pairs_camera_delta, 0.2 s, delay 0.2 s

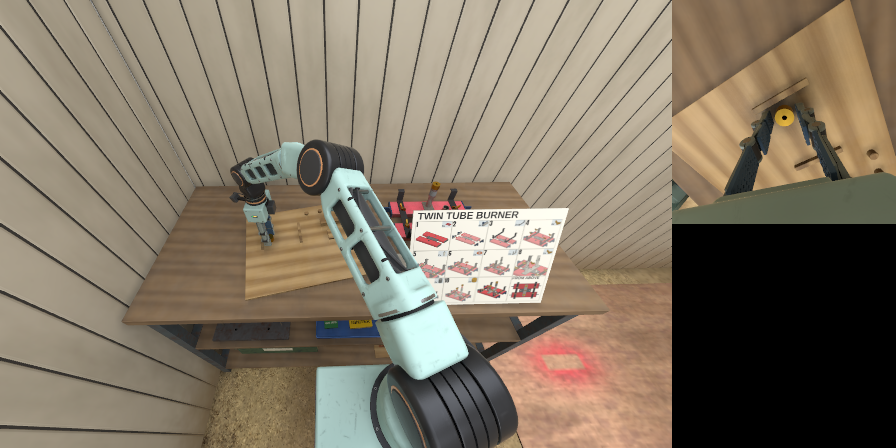R -246 43 889, 1 66 75, 4 -75 66, 39. Base. Head -2 48. Camera 727, 0 -66 -75

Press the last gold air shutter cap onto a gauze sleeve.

position x=+0 y=+0 z=+0 rotation rx=+0.0 ry=-0.4 rz=+0.3 grip=-39 | base forward=+0 left=+0 turn_left=+0.0
